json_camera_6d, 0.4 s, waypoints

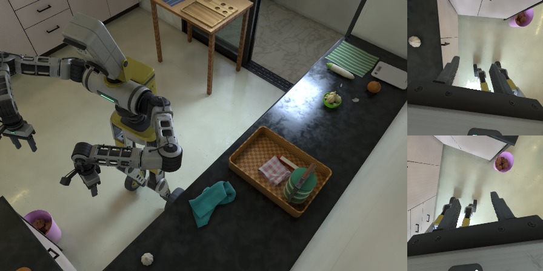R -737 48 1292, -5 71 70, -98 -17 10, 60. L -435 197 1193, -15 66 74, -63 -64 44, 60. Base. Camera 1386, 2 -58 -81
{"right": {"position": [-0.737, 0.048, 1.292], "rotation": [-0.188, 0.683, -0.706, -0.981, -0.166, 0.101], "gripper": 0.060}, "left": {"position": [-0.435, 0.197, 1.193], "rotation": [-0.762, 0.396, -0.513, -0.630, -0.639, 0.442], "gripper": 0.060}, "base": [0.000, 0.000, 0.000]}

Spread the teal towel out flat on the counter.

{"right": {"position": [-0.736, 0.049, 1.292], "rotation": [-0.188, 0.682, -0.707, -0.981, -0.167, 0.100], "gripper": 0.060}, "left": {"position": [-0.435, 0.198, 1.193], "rotation": [-0.761, 0.395, -0.514, -0.630, -0.639, 0.441], "gripper": 0.060}, "base": [0.018, 0.002, 0.196]}
